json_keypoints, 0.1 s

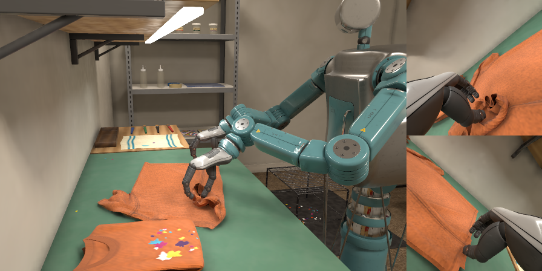R 619 -90 30, 26 0 -97, 97 1 26, 30, tips 15 24 124, 21 70 126, 4 69 125. L 633 254 38, 21 10 -97, -87 -43 -23, 30, tips 15 -24 124, 21 -69 126, 4 -69 125. Base. Camera 628 1109 414, -1 -97 -24, -100 1 0
{"right": {"points": [587.3, -89.8, 145.7, 594.3, -90.0, 23.3, 642.8, -89.5, 36.4], "thumb": [14.9, 24.2, 123.9], "index": [21.1, 69.9, 125.7], "middle": [4.4, 69.0, 125.3]}, "left": {"points": [608.1, 241.3, 154.5, 611.6, 242.8, 32.1, 654.8, 264.4, 43.6], "thumb": [14.6, -24.2, 124.1], "index": [21.0, -69.2, 125.7], "middle": [4.2, -68.6, 125.4]}, "base": [0.0, 0.0, 0.000]}

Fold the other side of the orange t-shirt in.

{"right": {"points": [592.1, -89.8, 146.2, 596.3, -90.1, 23.5, 646.2, -89.5, 36.0], "thumb": [14.9, 23.5, 123.9], "index": [21.2, 69.9, 124.8], "middle": [4.8, 70.3, 125.5]}, "left": {"points": [611.9, 242.8, 154.8, 613.9, 243.7, 32.2, 658.3, 265.2, 43.5], "thumb": [14.9, -24.0, 124.5], "index": [21.5, -69.5, 125.1], "middle": [3.9, -69.2, 124.8]}, "base": [0.0, -0.1, 0.000]}
